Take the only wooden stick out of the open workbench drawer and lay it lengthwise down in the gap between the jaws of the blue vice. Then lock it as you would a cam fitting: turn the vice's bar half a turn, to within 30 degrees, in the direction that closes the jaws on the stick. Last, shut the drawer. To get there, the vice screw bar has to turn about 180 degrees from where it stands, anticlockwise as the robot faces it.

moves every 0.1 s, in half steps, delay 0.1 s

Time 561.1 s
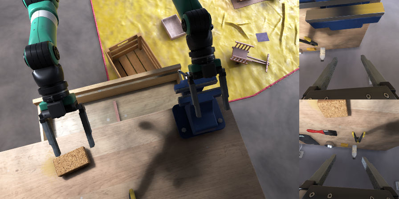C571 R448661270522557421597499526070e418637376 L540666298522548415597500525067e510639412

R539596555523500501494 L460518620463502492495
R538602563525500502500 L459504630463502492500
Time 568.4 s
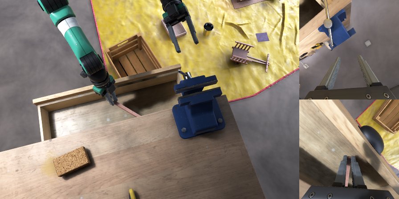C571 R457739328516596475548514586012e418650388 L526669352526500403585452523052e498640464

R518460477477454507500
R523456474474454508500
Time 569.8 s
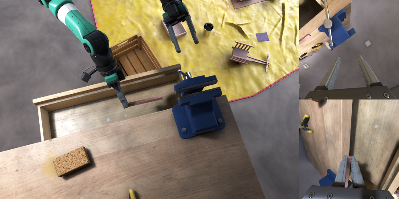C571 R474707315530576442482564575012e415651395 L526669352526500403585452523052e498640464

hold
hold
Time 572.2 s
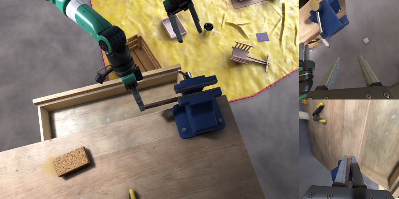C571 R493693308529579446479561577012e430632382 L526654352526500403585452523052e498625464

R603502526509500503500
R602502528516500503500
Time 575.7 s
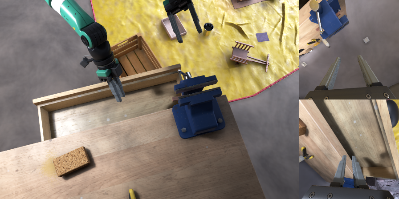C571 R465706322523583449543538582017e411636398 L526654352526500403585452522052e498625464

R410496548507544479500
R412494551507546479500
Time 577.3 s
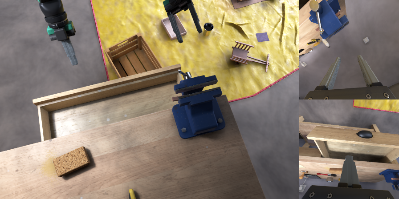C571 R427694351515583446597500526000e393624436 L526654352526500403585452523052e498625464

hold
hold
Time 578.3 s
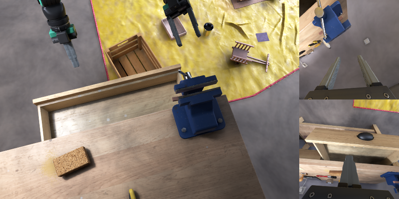C571 R427702351515583446597500526000e392632436 L526661352526500403585452523052e498633463

R500564500e501558498 L500564500e501560498
R500560500e498558499 L500560500e500558500
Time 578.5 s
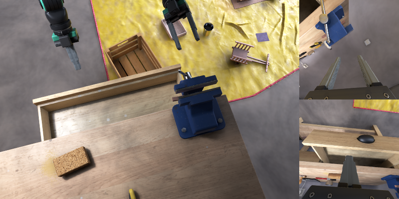C571 R427707351515583446597500526000e392637436 L526667352526500403585452523052e498638463

R500558500e498558499 L500558500e500558500
R500558500e498558499 L500558500e500558500
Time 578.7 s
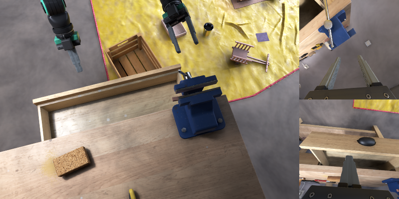C571 R427712351515583446597500526000e392641436 L526672352526500403585452523052e498642463

R500556500e500558500 L500556500e499558502
R500556500e500558500 L500556500e499558502
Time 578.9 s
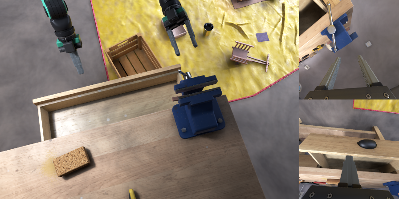C571 R427717351515583446597500526000e392646436 L526676352526500403585452523052e498647463

R500556500e500558500 L500556500e499558502
R500560500e500558500 L500560500e500558500
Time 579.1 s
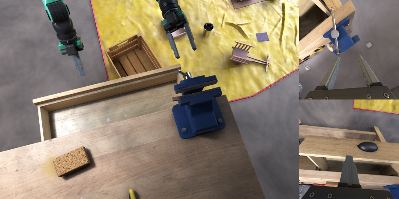C571 R427721351515583446597500526000e392651436 L526681352526500403585452523052e498652463

R500558500e498558499 L500558500e500558500
R500558500e498558499 L500558500e500558500
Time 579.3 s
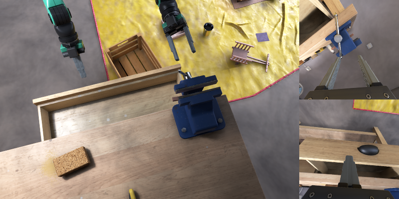C571 R427726351515583446597500526000e392655436 L526685352526500403585452523052e498656463

R500558500e498558499 L500558500e500558500
R500556500e500558500 L500556500e500558500
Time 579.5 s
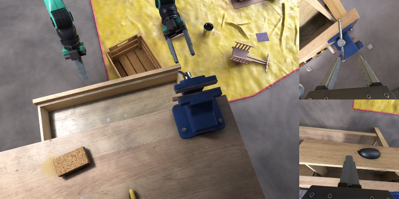C571 R427731351515583446597500526000e392660436 L526690352526500403585452523052e498661463

R500554500e500558500 L500556500e499556502
R498548499e499556502 L500550500e499556504
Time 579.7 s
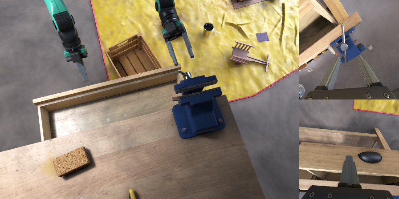C571 R427735351515583446597500526000e392664436 L526694352526500403585452523052e498665463

R498540499e497550503 L500540500e498548506
R500526500e497534501 L500526500e499532504
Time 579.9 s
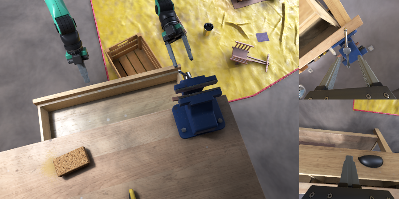C571 R427739351515583446597500526000e392669436 L526698352526500403585452523052e498670463

L500512500
hold
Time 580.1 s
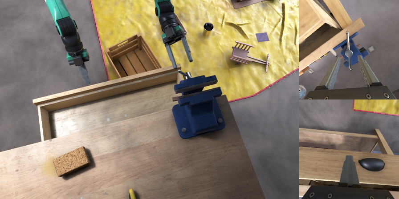C571 R427741351515583446597500526000e392670436 L526700352526500403585452523052e498671464

hold
hold
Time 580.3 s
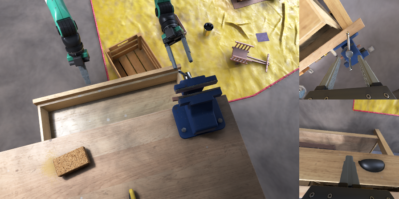C571 R427741351515583446597500526000e392671436 L526700352526500403585452523052e498672464

hold
L506500481
L512502464
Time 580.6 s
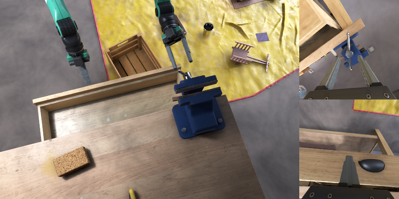C571 R427741351515583446597500526000e392671436 L526701352526500403585452523052e498672463

L518500445
L518500439
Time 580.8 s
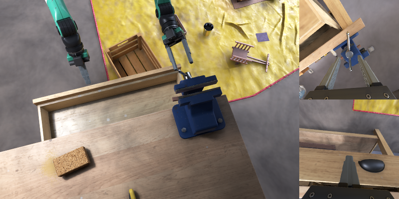C571 R427741351515583446597500526000e392671436 L527701349526500403585452523052e498674460

L516500444
L512502458
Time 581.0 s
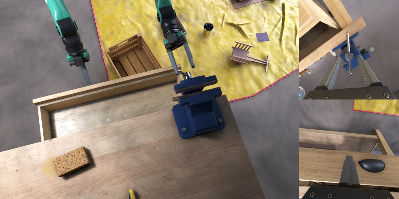C571 R427741351515583446597500526000e392671436 L529701344526500403585452523052e499676456

L507502473
hold
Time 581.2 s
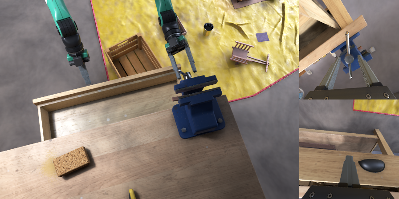C571 R427741351515583446597500526000e392671436 L530701340526500403585452523052e499677454

hold
L501500498500500500460
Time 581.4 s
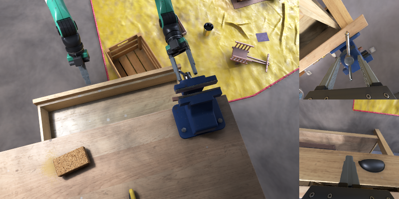C571 R427741351515583446597500526000e392671436 L530701339526500403585452523052e500677453

L500500500501500498460
L500500500501500498460
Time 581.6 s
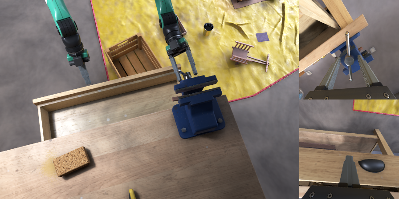C571 R427741351515583446597500526000e392671436 L530701339526500403585452523042e500677453

L500500500500500500465
hold
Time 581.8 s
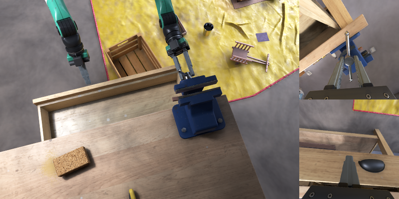C571 R427741351515583446597500526000e392671436 L530701339526500403584451523029e500677453

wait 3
L500500500495500522500
L500500500489500547500
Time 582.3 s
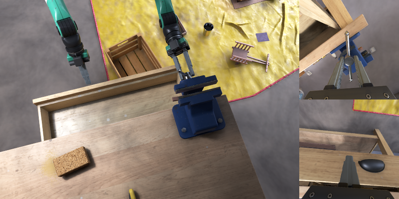C571 R427741351515583446597500526000e392671436 L530701339526500403585452523029e500677453

L500500500479500584500
L500500500472500611500
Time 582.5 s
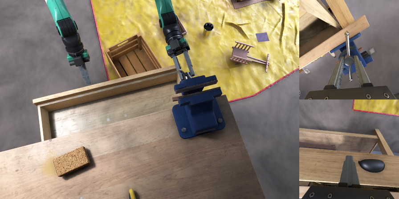C571 R427741351515583446597500526000e392671436 L530701339526500403590465524029e500677453

L500500500466500628500
L502500501465500636500
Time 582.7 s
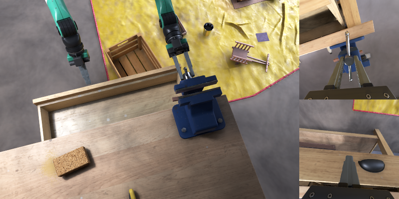C571 R427741351515583446597500526000e392671436 L530701339526500403597496526029e500677453

L501500503464500640500
L501502503463500642500
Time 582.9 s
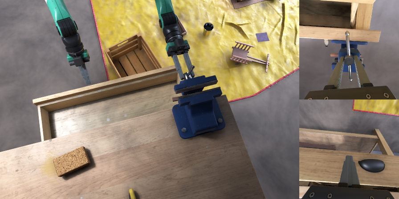C571 R427741351515583446597500526000e392671436 L530701339526500403591534524029e500677453

L501502503463500644500
L501502503463500644500
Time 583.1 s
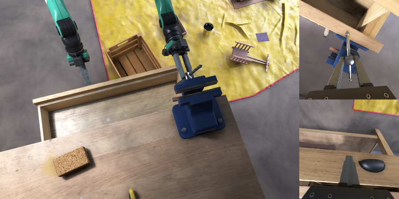C571 R426741351515583446597500526000e392671436 L530700339526500403571568519029e500677453

L501502503463500644500
L501502503463500644500
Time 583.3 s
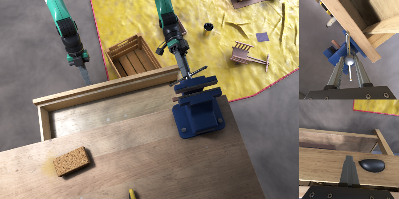C571 R427741351515583446597500526000e392671436 L530700339526500403539592510029e500677453

L501502504463500644500
L501502504463500644500
